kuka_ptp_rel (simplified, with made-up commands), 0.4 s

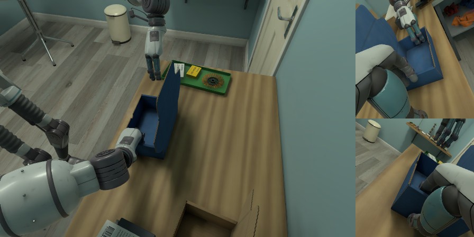R joints 71 45 -65 89 108 -57 -67, 673 -106 827, 0 23 -97, -2 97 23, 5, tips 21 47 152, 30 72 154, 6 72 153. L joints 88 61 -78 104 100 -54 -42, 663 221 940, 4 0 -100, -24 97 -1, 65, tips 21 -15 153, 30 -100 155, 6 -101 154. Torso joints 495. Base. Camera 915 -472 1529, -14 61 -78, 97 22 0

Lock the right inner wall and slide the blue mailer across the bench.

R: PTP_REL {A1 -0.03, A2 0.17, A3 0.11, A4 0.12, A5 0.16, A6 -0.09, A7 -0.04}
R: GRIP(8.9)
R: SET_thumb({thumb_x -0.1, thumb_y -5.4, thumb_z 1.3})
R: SET_index({index_x 0.1, index_y 5.4, index_z 1.4})
R: SET_middle({middle_x -0.1, middle_y 4.7, middle_z 1.5})
L: PTP_REL {A1 0.58, A2 -3.82, A3 0.40, A4 -15.22, A5 2.90, A6 0.00, A7 -2.11}
L: GRIP(95.9)
L: SET_thumb({thumb_x -0.1, thumb_y 13.6, thumb_z 0.1})
L: SET_index({index_x 0.1, index_y -14.1, index_z 0.1})
L: SET_middle({middle_x -0.1, middle_y -14.1, middle_z 0.0})
